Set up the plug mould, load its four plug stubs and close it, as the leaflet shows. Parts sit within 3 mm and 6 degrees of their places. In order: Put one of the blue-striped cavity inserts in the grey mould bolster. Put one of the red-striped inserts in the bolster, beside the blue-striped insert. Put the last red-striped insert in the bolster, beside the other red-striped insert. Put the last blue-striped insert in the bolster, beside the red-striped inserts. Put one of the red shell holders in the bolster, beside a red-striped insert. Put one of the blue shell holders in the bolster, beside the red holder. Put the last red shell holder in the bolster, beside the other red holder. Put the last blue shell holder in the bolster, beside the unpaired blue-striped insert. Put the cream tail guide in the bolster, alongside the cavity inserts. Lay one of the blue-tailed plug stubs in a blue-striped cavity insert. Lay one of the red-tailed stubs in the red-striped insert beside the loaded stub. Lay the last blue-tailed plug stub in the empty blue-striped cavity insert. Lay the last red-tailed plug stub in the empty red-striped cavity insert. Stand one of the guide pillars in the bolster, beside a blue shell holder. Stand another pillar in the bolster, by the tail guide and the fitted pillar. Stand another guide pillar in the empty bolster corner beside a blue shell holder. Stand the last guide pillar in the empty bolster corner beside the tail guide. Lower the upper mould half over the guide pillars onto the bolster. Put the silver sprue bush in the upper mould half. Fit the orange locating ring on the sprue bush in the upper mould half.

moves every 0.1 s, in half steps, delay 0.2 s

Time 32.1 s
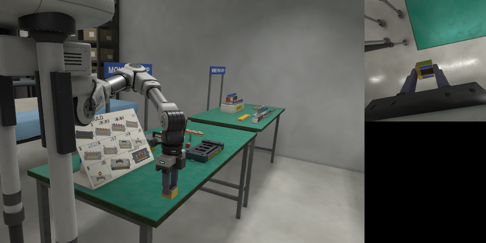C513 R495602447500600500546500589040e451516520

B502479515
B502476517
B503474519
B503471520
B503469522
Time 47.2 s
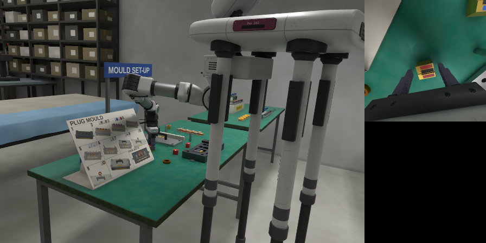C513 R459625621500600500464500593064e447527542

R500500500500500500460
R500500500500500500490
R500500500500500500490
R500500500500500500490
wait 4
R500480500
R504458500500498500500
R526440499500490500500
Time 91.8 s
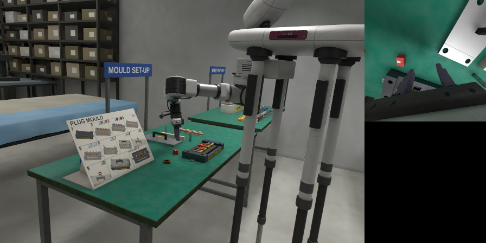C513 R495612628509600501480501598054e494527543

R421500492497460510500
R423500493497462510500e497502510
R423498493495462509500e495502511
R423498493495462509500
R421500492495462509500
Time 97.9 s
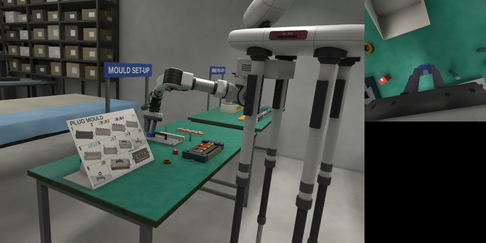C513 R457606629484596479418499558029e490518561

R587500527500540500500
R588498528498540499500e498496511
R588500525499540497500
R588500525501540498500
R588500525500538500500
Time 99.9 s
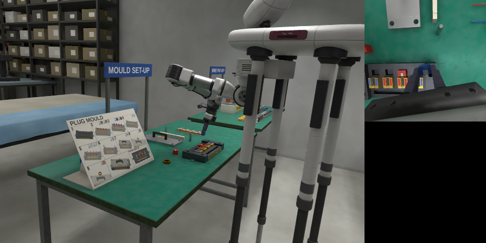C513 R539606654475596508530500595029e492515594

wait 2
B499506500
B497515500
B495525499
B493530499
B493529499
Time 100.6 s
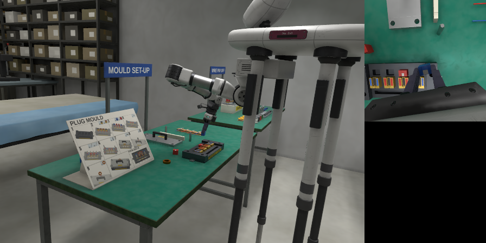C513 R538606652474596508530501595029e491515592

B495522500
B498512500
hold
hold
hold
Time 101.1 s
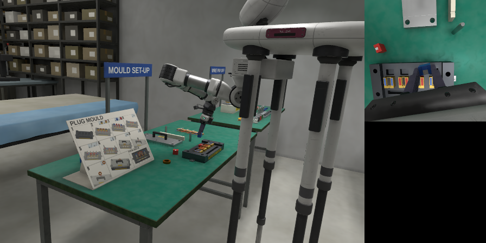C513 R532606640475596508531500595029e484515581

hold
hold
hold
R511500502500504500500
R523502505500510500500
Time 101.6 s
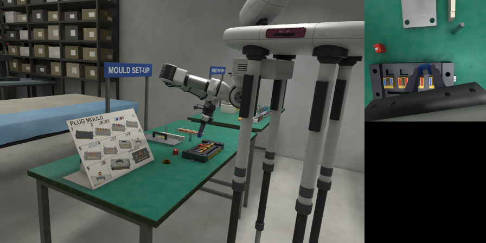C513 R532606641475596508531500595029e485515582

R536506506500516500500
R541512506500520500500
R536520506500520500500
R525528506500518500500
R512530503500512500500
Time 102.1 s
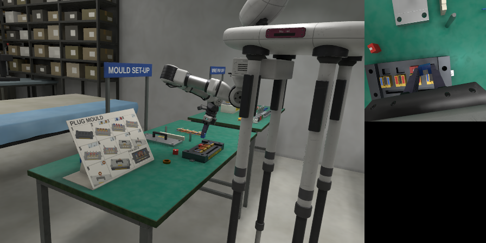C513 R538607642475596510540500592029e486516587

R504524500
R503514499
hold
hold
hold
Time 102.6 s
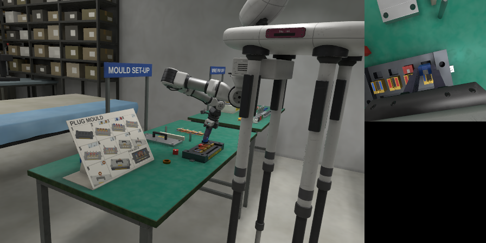C513 R542613643476596513548500588029e486520592

R495510504
R491522506498500499500
R494524506
R499518502
R500512500
R500510500
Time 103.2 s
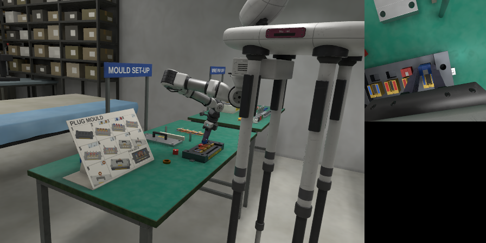C513 R541617644477597512548501588029e486522592

R500510500
R500510500
R500508500
hold
hold
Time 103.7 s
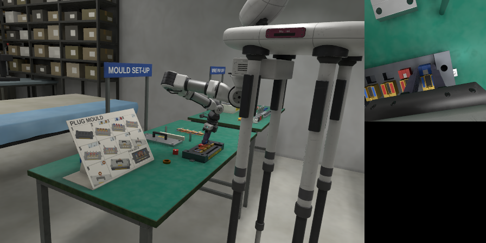C513 R541620644477597512548501588029e486524593

hold
R500508500
R500514500500500500510
R500512500500500500505
hold
hold
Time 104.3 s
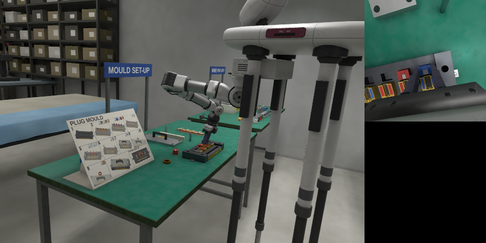C513 R541621644477597512548501588029e486526593

hold
hold
hold
hold
hold
R500484500500502500500
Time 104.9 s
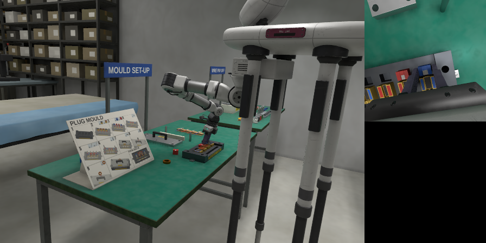C513 R541622644477597512548501588034e486526594

R499468502500504500520
R500464507499514497500
R502470513499526495500
R499476521497532493500
R498478527494536494500
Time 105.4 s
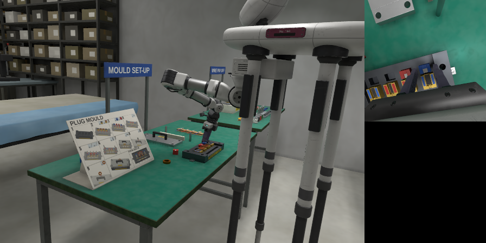C513 R541617645479597513554500584047e486522592

R499484532494536494500
R500488535496536495500
R497492536496536495500
R497492536494538494500
R500494535493538496500
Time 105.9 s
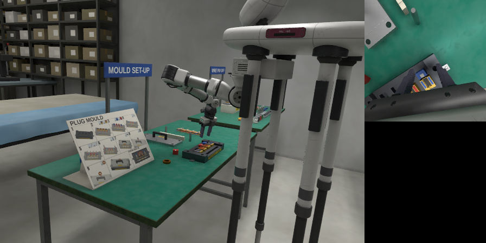C513 R541612652488598514578500563054e487516590

R500496535493538496500
R499498537493536496500
R497500536494536499500
R497500531494534499500
R498500527494528499500
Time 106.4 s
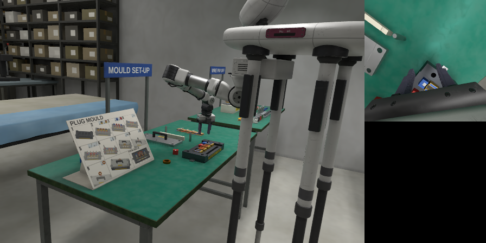C513 R540611662496599511594500534054e488516593

R498500520496520500500
R499500513498514499500
R499500506500508500500
hold
hold
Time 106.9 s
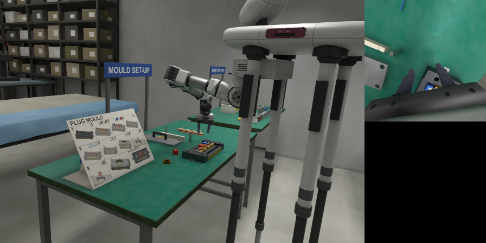C513 R539611667499600507599500514054e489517598

B500501500
B500504500
B499510500
B498516500
B497521500
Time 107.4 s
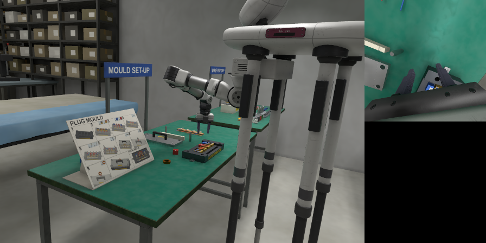C513 R539611666499600507599500514054e489517597

B497526500
B497530500
B496534500
B496537500
B495540500
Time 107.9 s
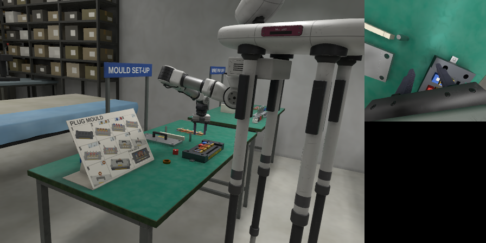C513 R532611656499600507599500514054e482517588

B495542500
B495544500
B495545500
B495545500
B495544500
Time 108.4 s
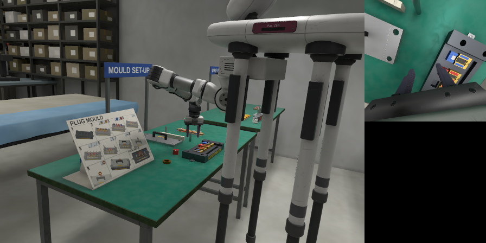C513 R519611638499600507599500514054e470517570

B496543500
B496541500
B496539501
B496535501
B496532500
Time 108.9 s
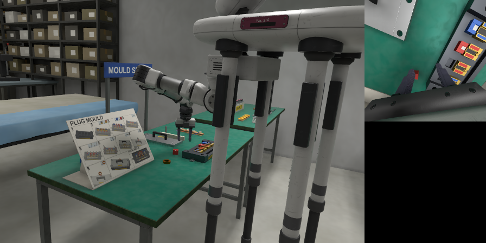C513 R506611619499600507599500514054e457517552

B496528500
B497523500
B498518500
B499513500
B499507500
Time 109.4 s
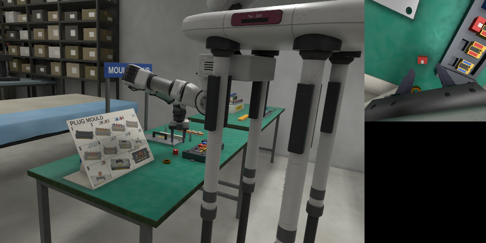C513 R497611607499600507599500514054e448517538

hold
hold
hold
hold
hold
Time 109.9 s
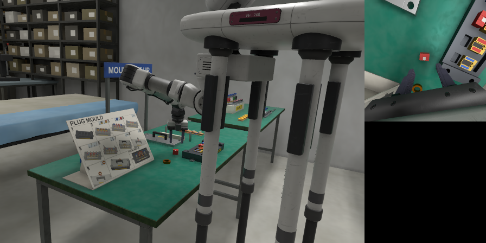C513 R496611605499600507599500514054e446517535

R500500507498508499500
R499502513497516501500
R499506521496524500500
R497512524493530500500
R499520521493532500500
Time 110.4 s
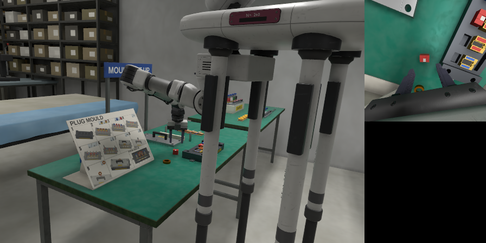C513 R496611606499600506600500509054e447518536

R499524513495530501500
R499526506497520501500
R499524502497512501500
R500516500
hold
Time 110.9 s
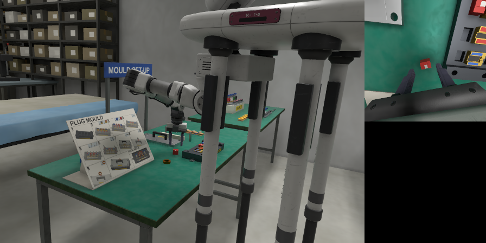C513 R496617610500600501599500483054e448522542

hold
hold
R500516500500498500500
R501534498500496500500
R501538498
R500530500
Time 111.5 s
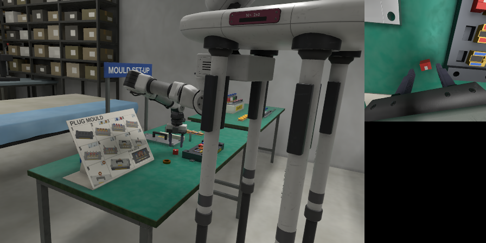C513 R496619610500600501598500482054e449524543

R500518500
hold
hold
R500498500500500500460
R500498500500500500460
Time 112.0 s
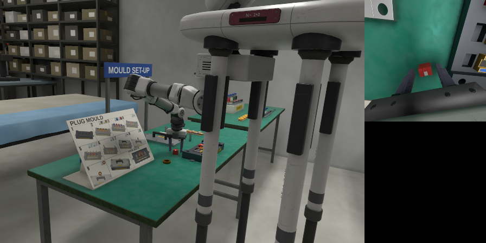C513 R496626610500600500599500484054e449528544

R500500500500500500460
hold
hold
R500500500500500500460
hold
hold
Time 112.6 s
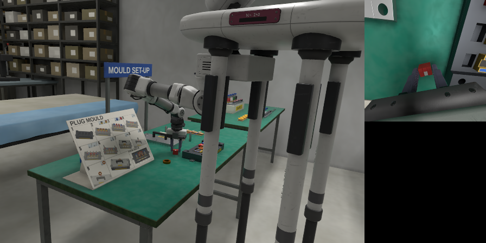C513 R496625610500600500599500484029e449528544

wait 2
R500480500
R502460501500496500500
R503454502500486500500
R508460502498474499500
R516464505498466499500
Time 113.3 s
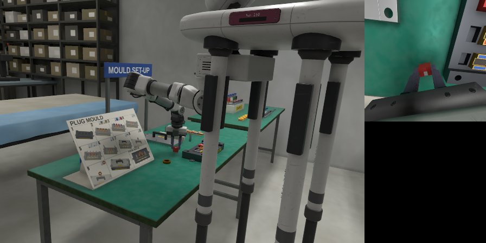C513 R496620610500600501599500486029e449525544

R524468507500462500500
R533472508500460500500
R536478510500462500500
R538482511500462500500
R538486511500462500500
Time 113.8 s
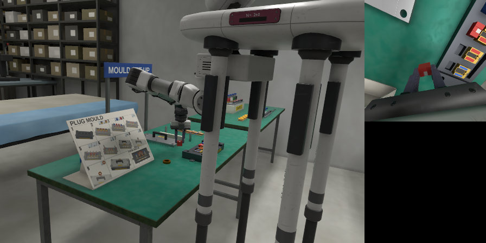C513 R502612612500600500598500518029e450520545

R540488510500462500500
R540490510500462500500
R542494512500460500500
R542496512500460500500
R542496512500462500500
